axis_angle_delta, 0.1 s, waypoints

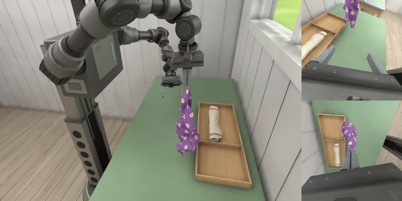R 543 -137 409, -1 0 -100, -95 -31 1, 2. L 441 134 186, 20 -82 -53, -97 -24 0, 100. Base. Camera 599 -807 746, -26 81 -53, 96 26 -7

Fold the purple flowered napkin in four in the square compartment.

right position: -0.1 0.0 0.0; rotation: -0.11 -0.49 0.86 0.5; gripper: 0.5
left position: 0.0 0.0 0.0; rotation: 0.70 -0.13 0.70 0.4
base: 0.0 0.0 0.0
